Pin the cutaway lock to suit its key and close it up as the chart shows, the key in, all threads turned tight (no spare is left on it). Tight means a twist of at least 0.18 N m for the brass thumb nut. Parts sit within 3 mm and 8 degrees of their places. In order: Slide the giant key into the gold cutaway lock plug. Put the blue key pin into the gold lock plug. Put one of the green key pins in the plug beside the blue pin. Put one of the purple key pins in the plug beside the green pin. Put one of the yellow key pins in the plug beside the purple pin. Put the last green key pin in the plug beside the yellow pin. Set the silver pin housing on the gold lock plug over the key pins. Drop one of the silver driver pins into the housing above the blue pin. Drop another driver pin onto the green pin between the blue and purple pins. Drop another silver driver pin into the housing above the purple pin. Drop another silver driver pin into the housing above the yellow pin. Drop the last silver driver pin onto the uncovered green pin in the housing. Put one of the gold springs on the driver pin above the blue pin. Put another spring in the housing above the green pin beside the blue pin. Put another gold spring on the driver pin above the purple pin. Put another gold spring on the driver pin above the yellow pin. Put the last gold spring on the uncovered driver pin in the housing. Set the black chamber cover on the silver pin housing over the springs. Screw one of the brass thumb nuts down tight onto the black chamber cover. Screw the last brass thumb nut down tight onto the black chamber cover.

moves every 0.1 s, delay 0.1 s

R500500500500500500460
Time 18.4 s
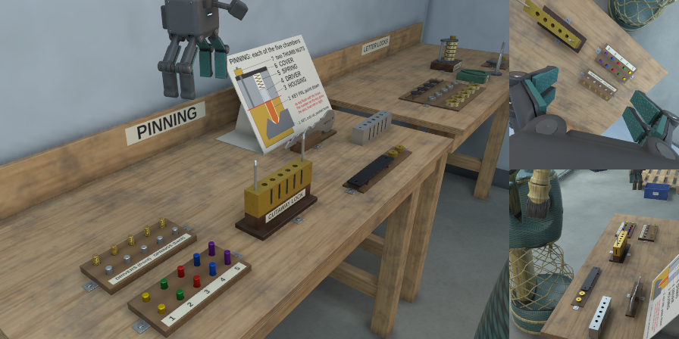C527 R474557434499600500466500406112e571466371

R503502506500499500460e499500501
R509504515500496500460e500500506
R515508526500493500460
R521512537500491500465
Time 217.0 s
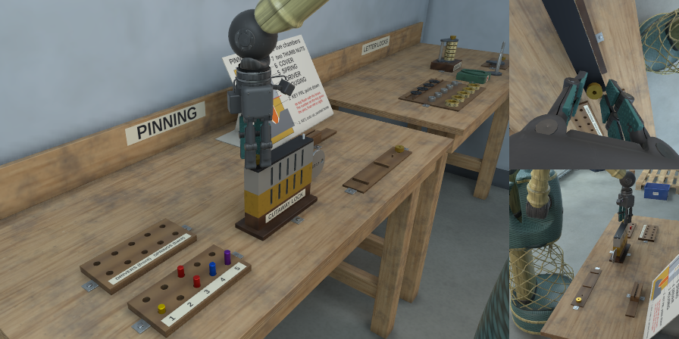C527 R497597452501600500531500405035e587469415

R500499500499451500500e500500500
R500500499499450500500e500500500
R500500499500450500500e500500500
R500499500500451500500e500500500
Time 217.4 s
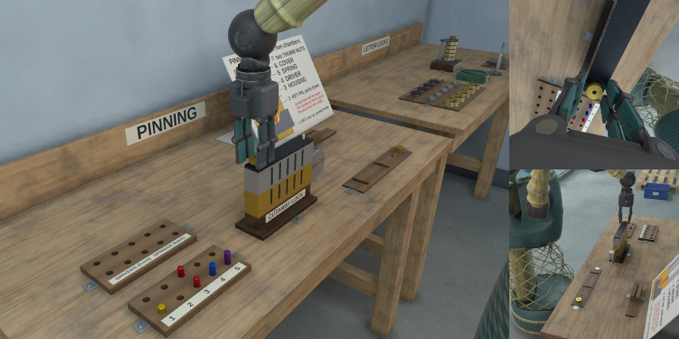C527 R497597452500600500588500453035e587469415

R500499500500451500494e500500499
R500500500499450500500e500500499
R500500499499452500500e499500500
R500500499500468500500e500500500
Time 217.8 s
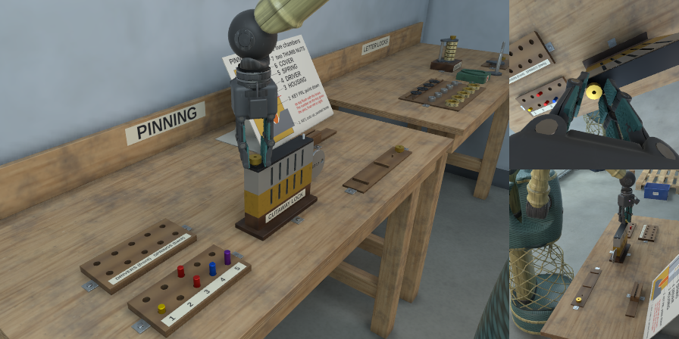C527 R497597452500600500596500527029e587469415

R500500500500487500500
hold
hold
R500500499501524500485e485495476
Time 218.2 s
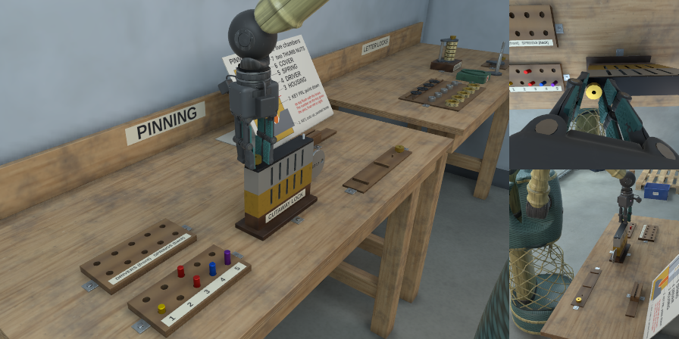C527 R497597452500600500584500554029e587469415

R500499499501547500500
R499499497501554500500e467494450
R500498500501555500500
R500498500501555500500e464502450
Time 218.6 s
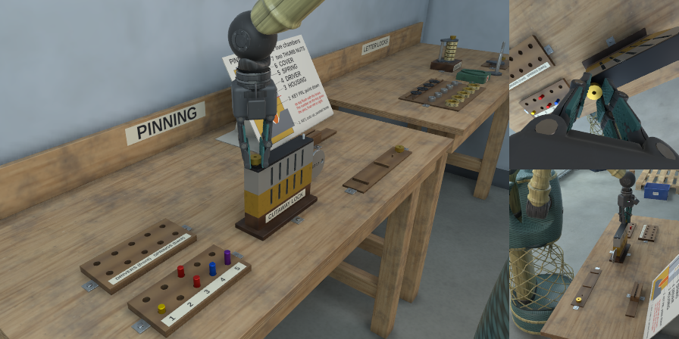C527 R497598452500600500600500501021e578467401

R500498500501555500492
R500498500501555500500e462509451
R500498500501553499500
R499498500502550499500
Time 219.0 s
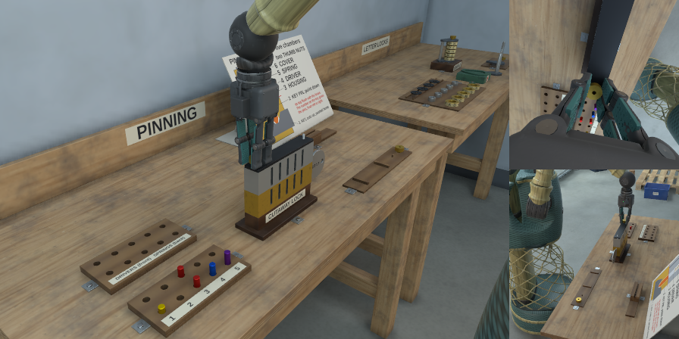C527 R497598452500600499574500433021e563469381

R499498500502547499500
R499498500501546500500e479510476
R499498500501545500500e491505488
R500498500501545500500e498501495
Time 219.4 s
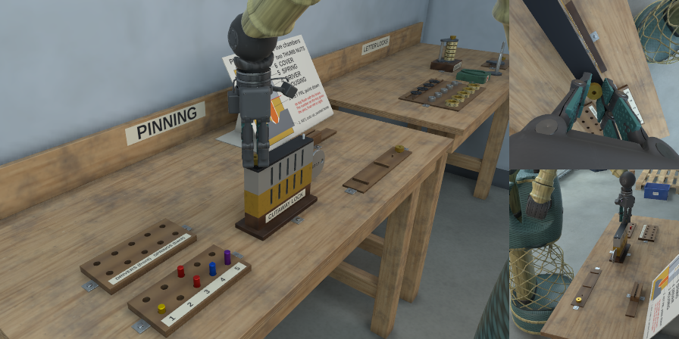C527 R497598452500600499499499400021e550474366

R500498500501545500500e501499499
R499498500501545500500e502499500
R499498500501545500500e502499500
R499498500501545500500e501499499
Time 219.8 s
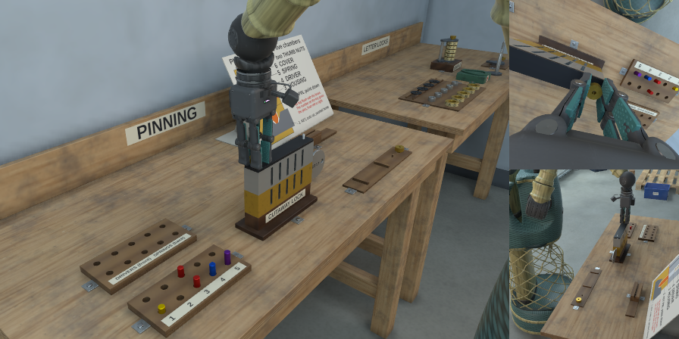C527 R497598452500600499435500424021e550475366

R499498500501545500500e499500497
R499498500501546500500e502499500
R499498500501546500500e502500500
R499498500501545500500e498501497
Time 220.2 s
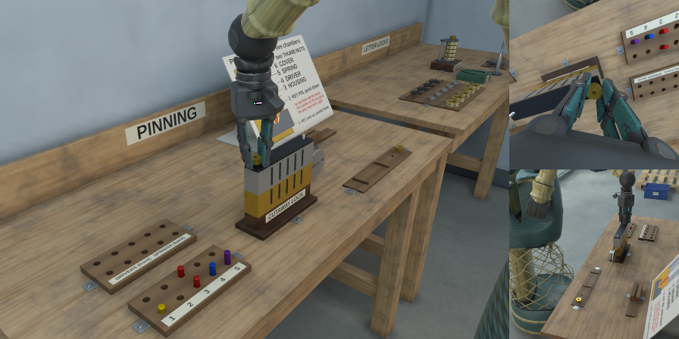C527 R497598452500600500401500483021e550475366

R499498500501545500500e501499500
R499498500501545500500e501499500
R500498500500545500500e503499501
R499498500501545500500e502499500
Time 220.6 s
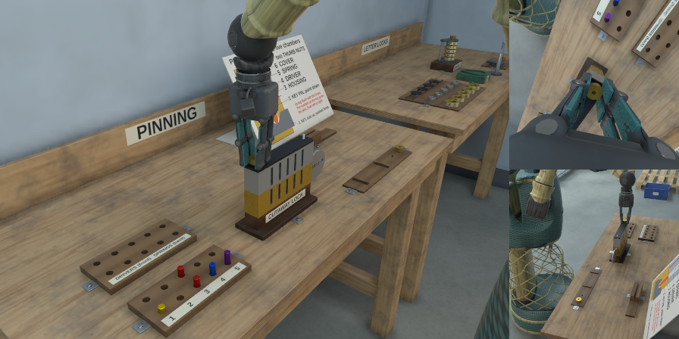C527 R497598452501600500414500551021e550475366

R499498500501545500500e499501497
R499498500501543500510e502499500
R500498500500511500504e516491515
R500498500500471501514
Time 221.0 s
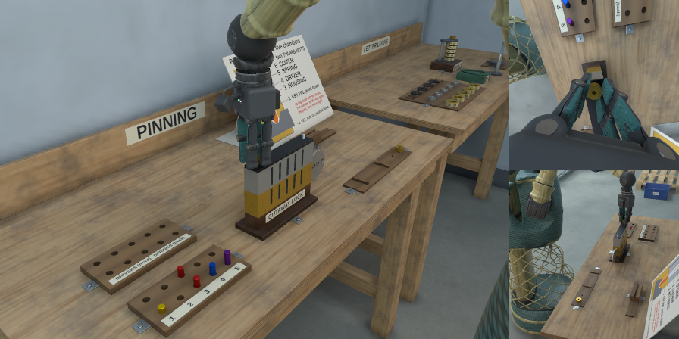C527 R497598452501600500465500594021e550475366

R500498500500450501500
R500498500499445500500e540486546
R500499499499445500500
R500500500499445500500
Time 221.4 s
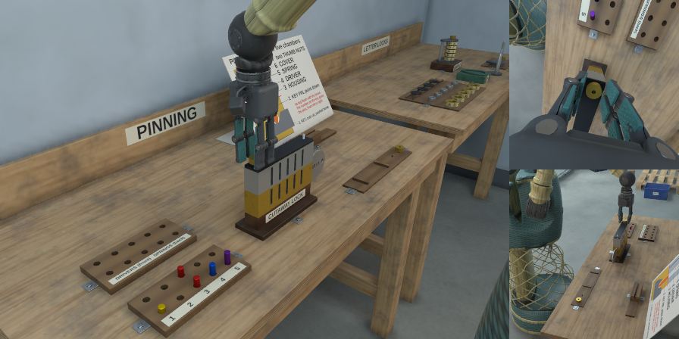C527 R497597452500600501424500565035e564469381

R500500500499445500500
R500500499499445500500e536501550
R500500500499447500500
R501500500500448500500
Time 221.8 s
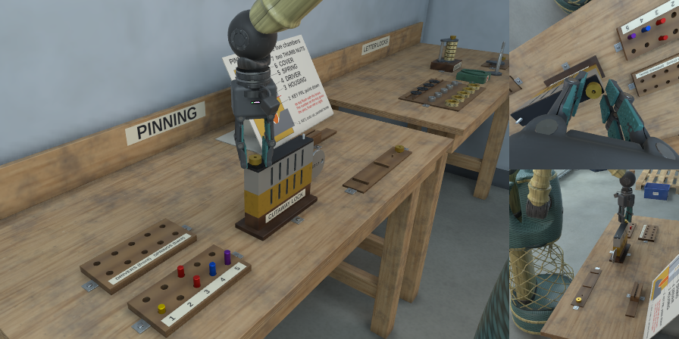C527 R497597452500600500403500475035e579467403

R500499499500449500500e517505525
R500499499499450500500e504502507
R499500499499451500500e499500501
R500500499500451500500e499500500
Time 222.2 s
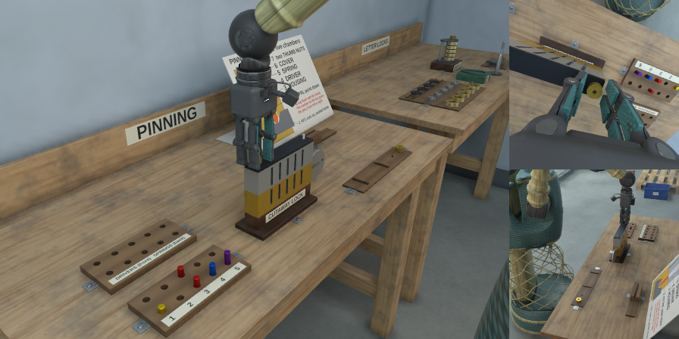C527 R497597452500600500449500414035e587469415

R501500500500451500500e500500499
R500500500500450500500e499500499
R500499499500450499500e499500500
R500500499499451499500e499500500
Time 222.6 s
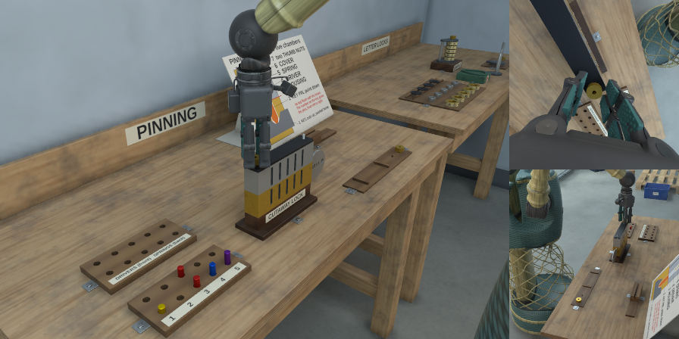C527 R497597452500600500522500402035e587469415

R500500500499451500500e499500499
R500500500500450500500e500500499
R500499500500450500500e500500500
R500499500499451500500e500500500
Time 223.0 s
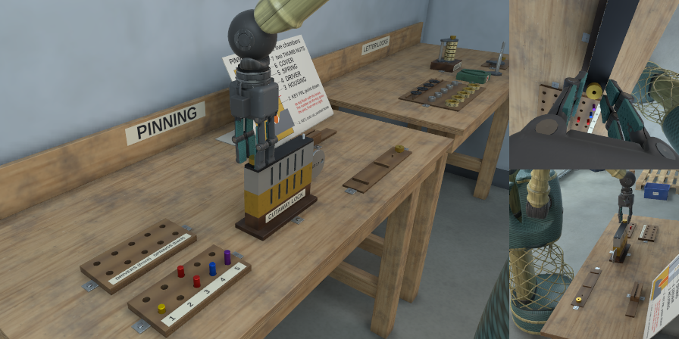C527 R497597452501600500583500445035e587469415

R500500500499451500500e500500500
R500500499499450500495e500500499
R500500499500450500500e500500499
R500500500500458500500e500500500
